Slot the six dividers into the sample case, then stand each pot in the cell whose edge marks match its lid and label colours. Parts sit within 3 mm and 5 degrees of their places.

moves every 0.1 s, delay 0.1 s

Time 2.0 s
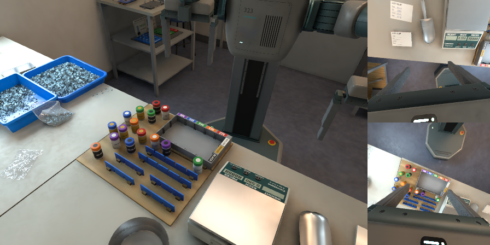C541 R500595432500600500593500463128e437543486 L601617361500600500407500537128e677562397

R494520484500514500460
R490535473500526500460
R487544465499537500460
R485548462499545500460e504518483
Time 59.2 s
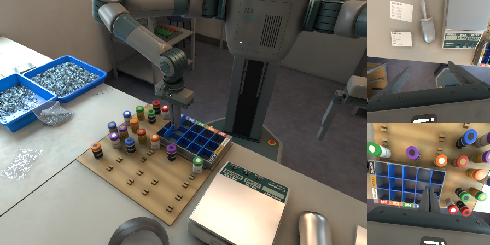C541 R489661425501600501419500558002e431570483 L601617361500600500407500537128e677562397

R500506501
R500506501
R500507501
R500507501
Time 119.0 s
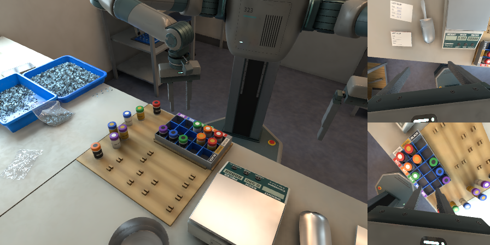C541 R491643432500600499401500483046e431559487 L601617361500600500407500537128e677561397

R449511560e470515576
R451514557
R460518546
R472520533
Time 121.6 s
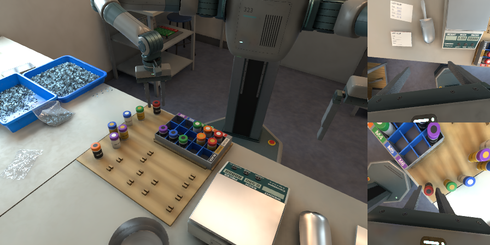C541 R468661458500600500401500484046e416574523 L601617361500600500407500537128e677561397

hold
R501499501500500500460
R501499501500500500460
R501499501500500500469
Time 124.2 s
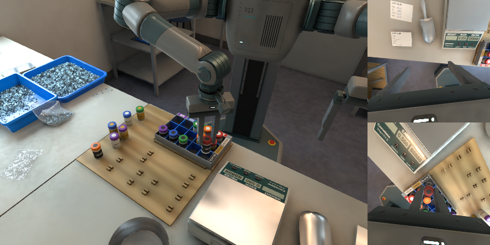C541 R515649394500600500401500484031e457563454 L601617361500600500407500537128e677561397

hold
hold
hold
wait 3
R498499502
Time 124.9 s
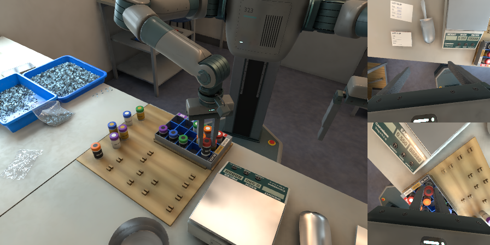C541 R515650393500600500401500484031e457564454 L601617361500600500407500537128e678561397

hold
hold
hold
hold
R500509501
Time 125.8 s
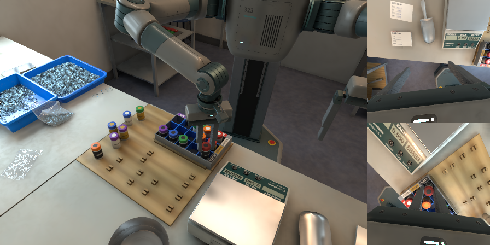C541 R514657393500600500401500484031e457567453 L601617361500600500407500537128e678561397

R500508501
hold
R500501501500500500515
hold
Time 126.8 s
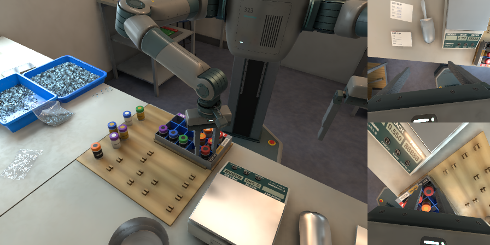C541 R514660393500600500401500484046e457570453 L601617361500600500407500537128e678561397

R481462505
R463467509
R443479513e468490531
R431492516e463497537
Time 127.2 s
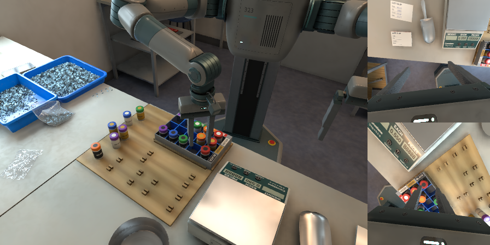C541 R507649395500600500401500484046e453564457 L601617361500600500407500537128e678561397

R425499517
R423501518
R423501518
R423502518
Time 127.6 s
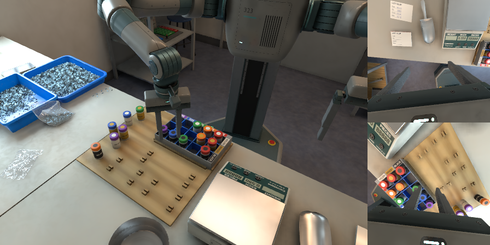C541 R481648400501600500401501484046e440564471 L601617361500600500407500537128e677562397

R423502517e475507536
R423502517500500501500e478506535
R424502517e481507532
R428503517e484509528
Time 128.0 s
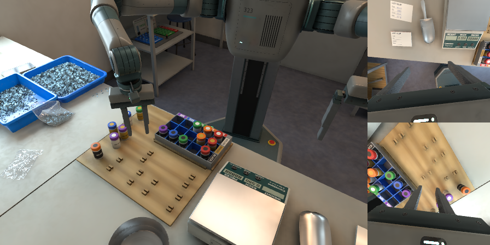C541 R455649406501600500401501483046e430566485 L601617361500600500407500537128e678562397

R441506514e489509520
R457510510e493509513
R476511506e497507505
R489509503
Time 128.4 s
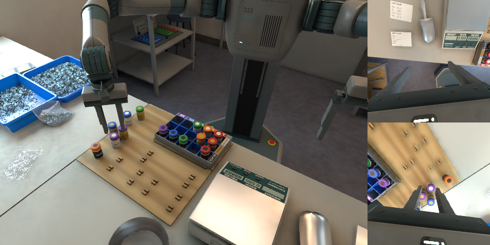C541 R435652411501600500401501483046e425569494 L601617361500600500407500537128e678562397

R497505501
R500502501
hold
hold
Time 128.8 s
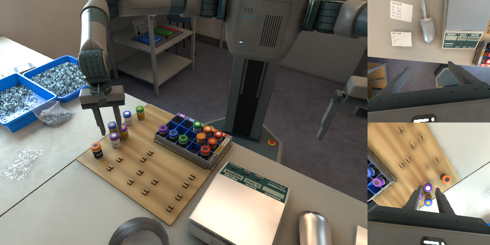C541 R433654411500600500401500483046e425570495 L601617361500600500407500537128e677561397

hold
hold
hold
R502499500
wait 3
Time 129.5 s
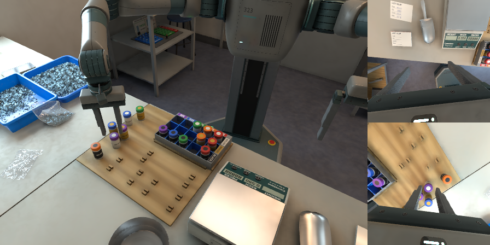C541 R434654411500600500401500483046e425570495 L601617361500600500407500537128e677561397

hold
R501507501
R501514501
R501517501
R500515501
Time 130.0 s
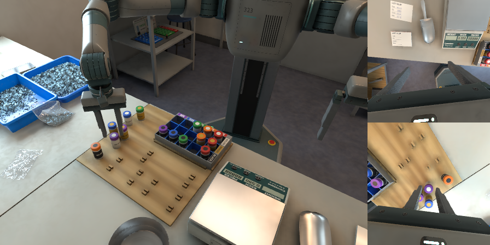C541 R434657411500600500401500483046e425572494 L601617361500600500407500537128e677561397

R501510501
R501506501
hold
hold
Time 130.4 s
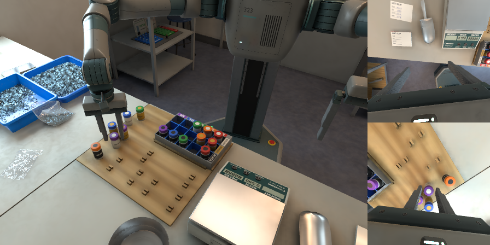C541 R434661411500600500401500483046e425574494 L601617361500600500407500537128e677561397

hold
R500499501500500500460
R500499501500500500460
R500499501500500500466
hold
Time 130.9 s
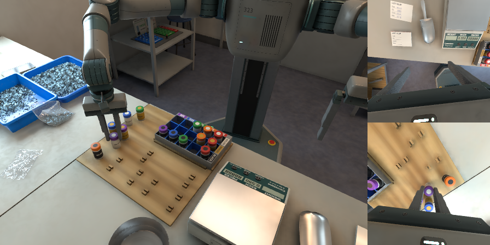C541 R434661411500600500401500483030e425574494 L601617361500600500407500537128e677561397

R501496501
R501483501
R502467501
R506449503
R514441508
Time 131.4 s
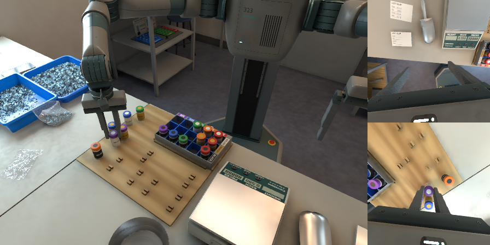C541 R434656411500600500401500483030e425572494 L601617361500600500407500537128e677561397

R531448516e501473508
R547463525
R560483531
R567497534
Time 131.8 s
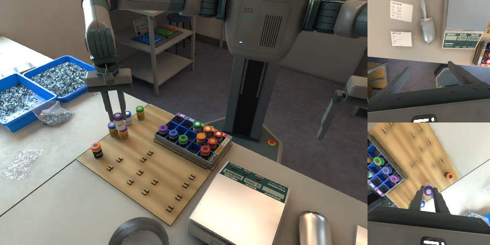C541 R443639415499600499401499483030e424563498 L601617361500600500407500537128e677562397

R570506535
R571509535
R571510535e505497488
R569513535e508497482
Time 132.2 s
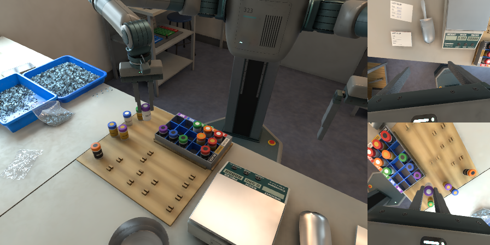C541 R466639426499600499401499483030e424561500 L601617361500600500407500537128e677562397

R560518531e508500480
R548523525
R531523516
R515520508
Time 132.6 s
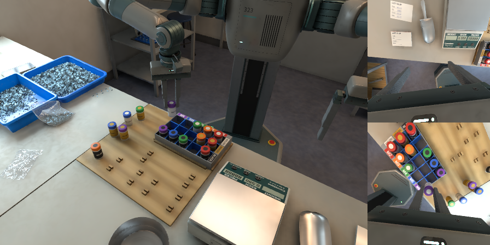C541 R487645436499600500401499483030e427561494 L601617361500600500407500537128e677561397

hold
R501505502
hold
hold
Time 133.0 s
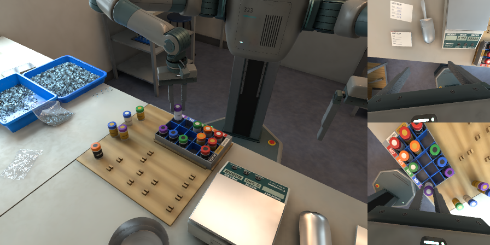C541 R490650438500600500401500483030e427563491 L601617361500600500407500537128e677561397

hold
R500510500
R500520500
R500525500
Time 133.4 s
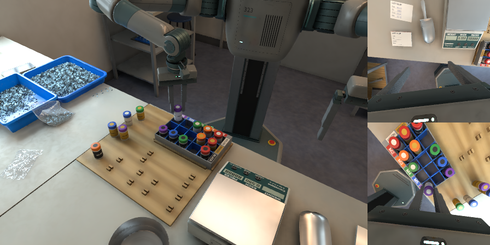C541 R491652438500600500401500483030e427564491 L601617361500600500407500537128e677561397

R500522500
R500514501
R501508501
R500503501
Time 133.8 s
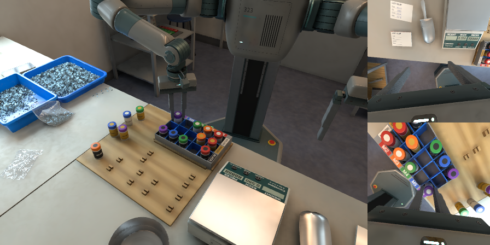C541 R490659438500600500401500483030e427569490 L601617361500600500407500537128e677561397

R500501501500500500516
R500500501
hold
hold
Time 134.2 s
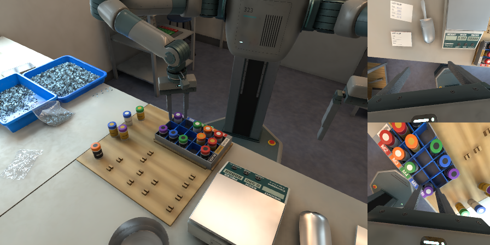C541 R490660438500600500401500483046e427569490 L601617361500600500407500537128e677561397

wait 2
R500484501e501490501
R498470502e499483507
R486462505499502500500e494480520
R471466510500504500500e488485533
R452478515500507500500e482496547
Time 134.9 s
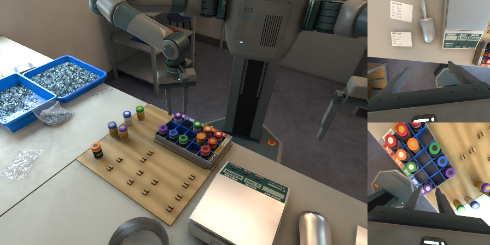C541 R489652438500600500401500484046e426565492 L601617361500600500407500537128e677561397

R437490520500510500500e480505557
R430502522500512500500e480513561
R430508522500512500500e484517557
R441512519500510500500e489515546
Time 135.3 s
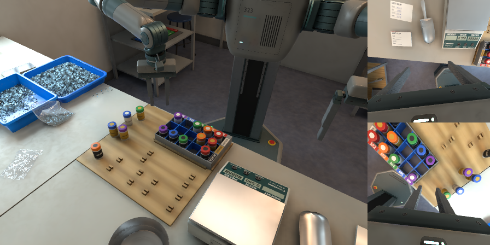C541 R470647444500600500400500494046e420565512 L601617361500600500407500537128e677562397

R455514515500507501500
R474513509
R488510505
R496506502
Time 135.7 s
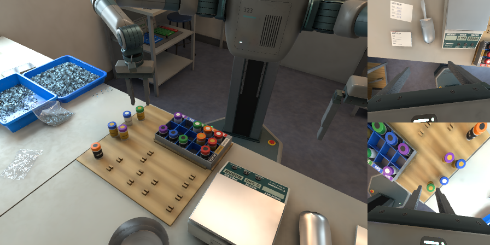C541 R453652449501600500400501504046e417570525 L601617361500600500407500537128e677562397

hold
hold
hold
R501507500
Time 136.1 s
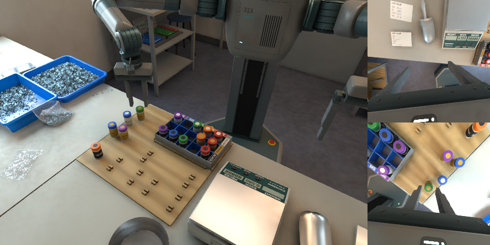C541 R452654450500600500400500504046e417570526 L601617361500600500407500537128e677562397

R501515500
R500518500
R500515500
R500510500
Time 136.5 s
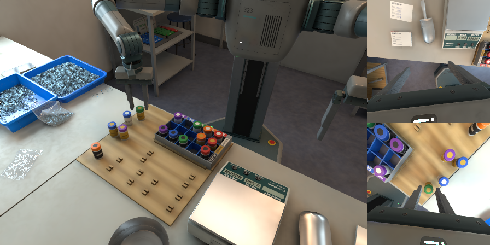C541 R452658450500600500400500504046e416572525 L601617361500600500407500537128e677562397

R501505501
R501502501
hold
hold
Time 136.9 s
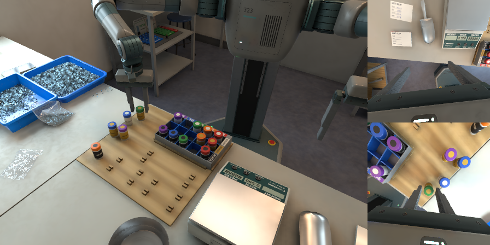C541 R452661450500600500400500504046e416573525 L601617361500600500407500537128e677562397

hold
R500499501500500500460
R500499501500500500460
R500499501500500500460
R501499501500500500490
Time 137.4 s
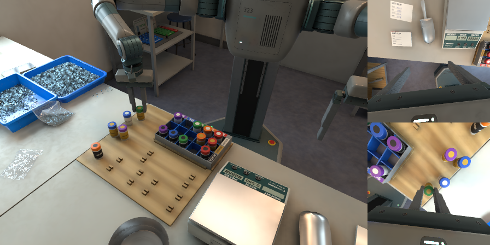C541 R452661450500600500400500504030e416573525 L601617361500600500407500537128e677562397

R501491500500500500490
R501476500500500500490
R509464495500499500500
R523459486500498500500e506479477
R540465475500496500500e511477456
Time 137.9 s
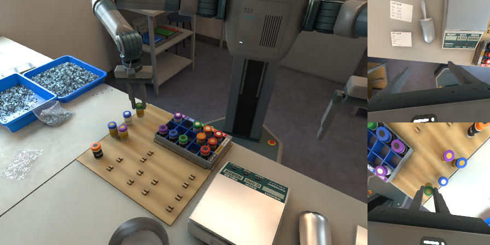C541 R452655449500600500400500504030e416571525 L601617361500600500407500537128e677562397

R554476465500494500500e516478440
R563487460500492500500e523482428
R566494458500491500500e527486426
R567497457500491500500e532490425
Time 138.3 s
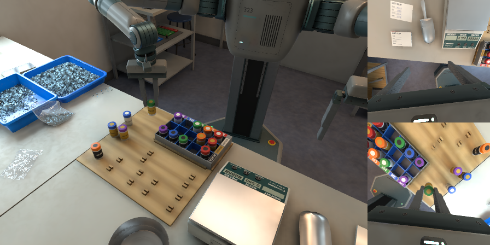C541 R468645438500600500400500498030e421564508 L601617361500600500407500537128e677562397

R568500458500491499500e537493427
R564503460499492499500
R558506464499494499500
R544509472499496500500
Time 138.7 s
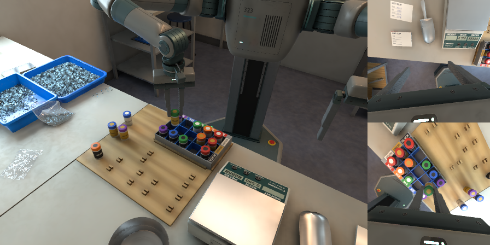C541 R491645423500600501401500487030e433560482 L601617361500600500407500537128e677562397

R526512484
R510511494499499500500
hold
hold
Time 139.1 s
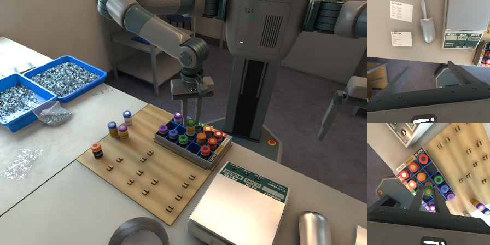C541 R502649416499600501401499484030e441562471 L601617361500600500407500537128e677562397

hold
R500499501
hold
hold
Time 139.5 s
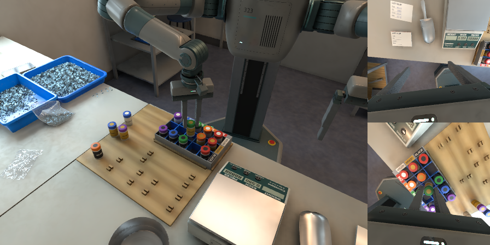C541 R502650416500600500401500483030e440563471 L601617361500600500407500537128e677562397

hold
hold
R499499501
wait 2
R499510501
R500520501
R500525501
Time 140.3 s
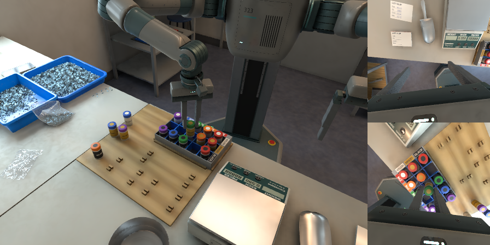C541 R502652416500600500401500483030e440563471 L601617361500600500407500537128e677562397

R500521501
R500514501
R500508501
hold
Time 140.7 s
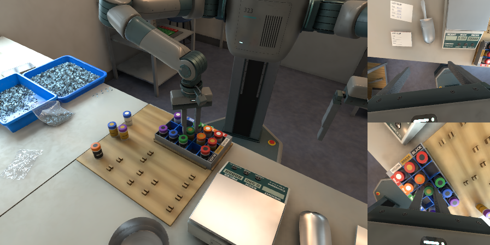C541 R502659416500600500401500483030e440568469 L601617361500600500407500537128e677562397

R500501501500500500515
hold
hold
hold
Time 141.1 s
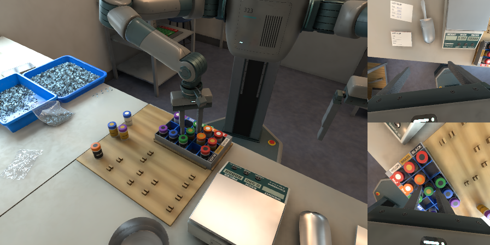C541 R502660416500600500401500483045e440569469 L601617361500600500407500537128e677562397

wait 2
R499484501e500490502
R496471503e497483507
R483464508e489479519
R467468515
R449480522
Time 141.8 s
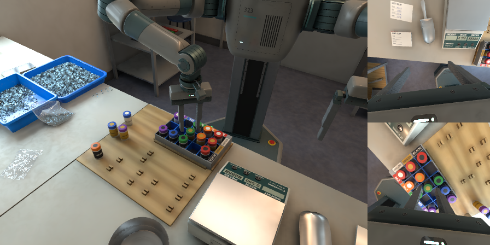C541 R500652416500600500401500483045e439564472 L601617361500600500407500537128e677561397

R438491526
R431500530e466507558
R429502531500500500500e469508560
R429502530e473509560
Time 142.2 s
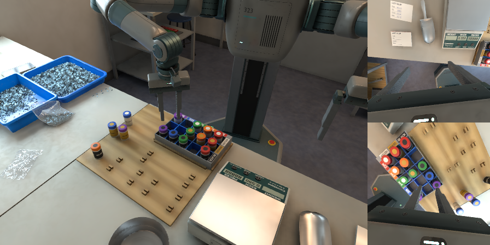C541 R481648424500600500401500483045e428563489 L601617361500600500407500537128e677562397

R430502530e477511558
R430503530e482511554
R433504529
R445507524
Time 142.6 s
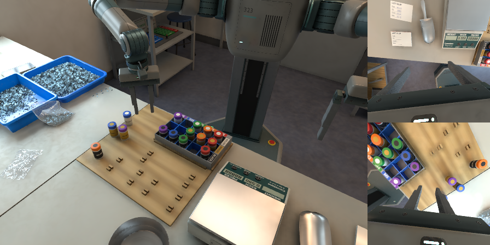C541 R457649435500600500401500483045e420566511 L601617361500600500407500537128e677561397

R461510518
R478511510
R491510505
hold
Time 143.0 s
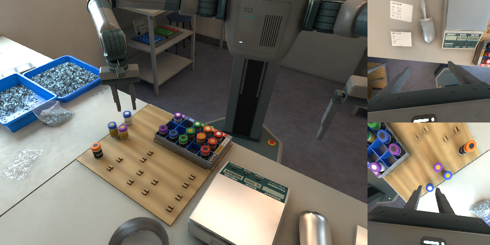C541 R441652441500600500401500483045e417570522 L601617361500600500407500537128e677562397

R500502500
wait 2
R501499501
hold
R501503501
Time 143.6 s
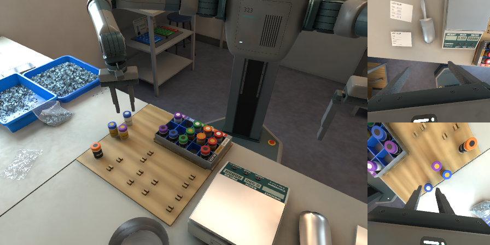C541 R440654442500600500401500483045e417571522 L601617361500600500407500537128e677561397

R501511500
R500516500
R500517501
R500512501
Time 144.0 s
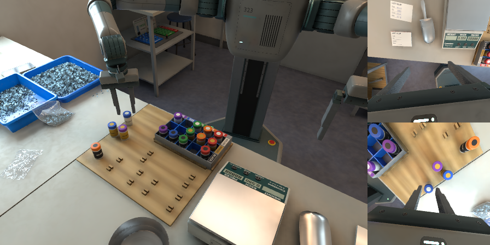C541 R440657441500600500401500483045e417572522 L601617361500600500407500537128e677561397

R501507501
R501503501
hold
hold
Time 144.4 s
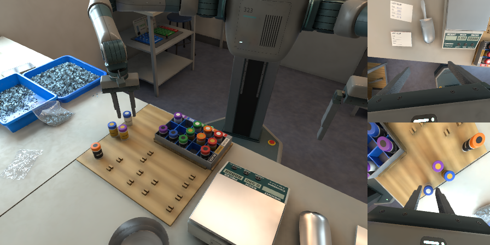C541 R440661442500600500401500483045e417574521 L601617361500600500407500537128e677561397

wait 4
R501499500
hold
hold
R501499501500500500460
R501499501500500500460
R501499501500500500460
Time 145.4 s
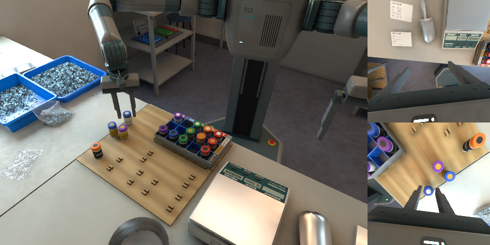C541 R440661441500600500401500483044e417574521 L601617361500600500407500537128e677561397

R501499501500500500490
R501491501500500500490
R501478501500500500490
R503461500e501483503
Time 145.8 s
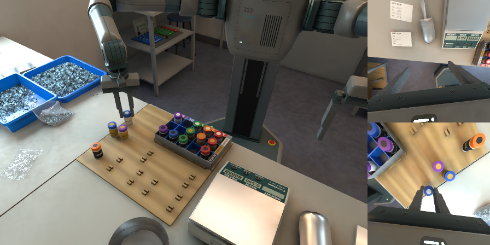C541 R440659441500600500401500483030e417574521 L601617361500600500407500537128e677561397

R507447500
R520446498
R540457494
R558471491
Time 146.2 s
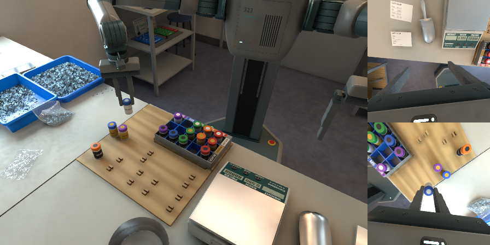C541 R444643441500600500401500483030e417567522 L601617362500600500407500537128e677561397

R569482489e512481459
R573487490e515480455
R574489490e519482450
R575490490e522482448
